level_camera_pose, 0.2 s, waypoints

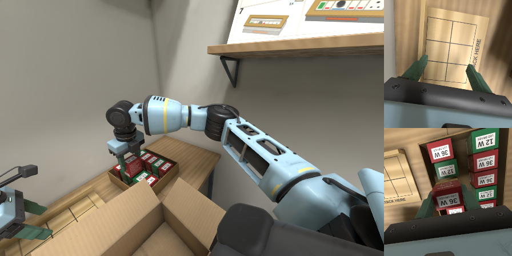R -240 343 393, -11 99 7, 51 0 86, 53. L -415 388 204, 19 94 27, 78 2 -62, 84. Base. Camera 466, 0 44 90, 100 0 0
R440586348489599507551500586053 L396597301519594527578502438084 B500500500

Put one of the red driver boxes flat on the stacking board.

R438580345483599499542508591045 L398592301526591533570506429084
